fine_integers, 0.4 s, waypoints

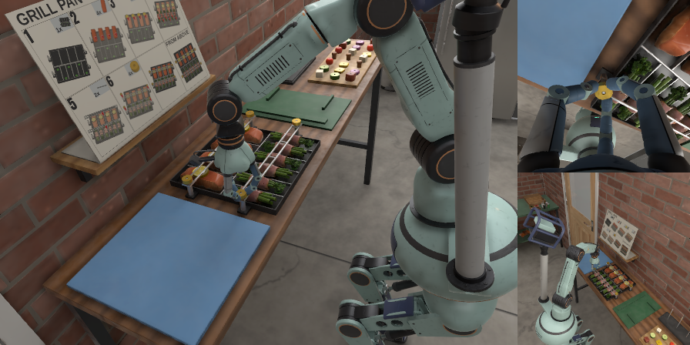R 409 180 67, 0 0 -100, -5 -100 0, 19, tips 0 -17 145, 16 3 145, -13 14 145. Base. Camera 48 810 692, 34 -71 -62, -93 -36 -10
40935,18021,6675,31398,-743,-29,1875,0,-1684,14518,1622,340,14528,-1294,1352,14528,0,0,0

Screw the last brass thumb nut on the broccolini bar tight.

40827,17942,6880,31382,-1275,-27,2236,100,1031,12812,-2484,-148,11629,1443,-1706,11720,4,7,-1
